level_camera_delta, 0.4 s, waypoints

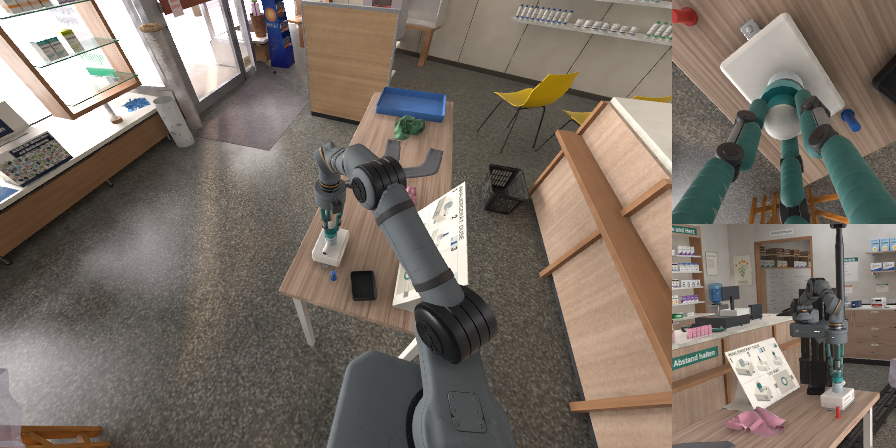R -19 714 575, 0 100 0, 98 0 -18, 32. Base. Camera 863, 0 77 63, 100 0 0

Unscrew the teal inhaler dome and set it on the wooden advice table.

R476474471499513500488 B500500500
